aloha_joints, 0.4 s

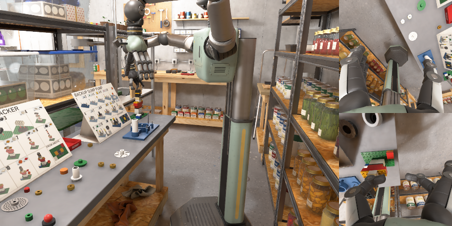R joints 111 58 -130 71 -82 22 -148, 496 -531 187, -18 5 -98, -40 -92 2, 40, tips 0 -30 129, 23 102 130, 0 28 131, -23 100 131. L joints 155 52 -144 107 -84 34 -108, 464 387 398, 0 -1 -100, 54 -84 0, 126, tips 0 76 145, 23 -74 147, 0 -74 147, -23 -74 147. Torso joints 813. Base. Camera 435 1406 502, -10 -96 -25, -99 10 1
[2.706, 0.907, -2.508, 1.874, -1.459, 0.595, -1.881, 1.00, 0.000, 0.076, 0.145, 0.023, -0.074, 0.147, 0.000, -0.074, 0.147, -0.023, -0.074, 0.147, 1.939, 1.008, -2.277, 1.235, -1.436, 0.391, -2.582, 0.32, 0.000, -0.030, 0.129, 0.023, 0.102, 0.130, 0.000, 0.028, 0.131, -0.023, 0.100, 0.131, 0.813, 0.000, 0.000, 0.000]

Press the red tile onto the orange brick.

[2.704, 0.910, -2.509, 1.877, -1.457, 0.592, -1.879, 1.00, 0.000, 0.076, 0.145, 0.023, -0.074, 0.147, 0.000, -0.074, 0.147, -0.023, -0.074, 0.147, 2.030, 0.966, -2.366, 1.199, -1.467, 0.453, -2.617, 0.31, 0.000, -0.029, 0.128, 0.023, 0.102, 0.129, 0.000, 0.028, 0.130, -0.023, 0.103, 0.128, 0.814, 0.000, 0.000, 0.000]
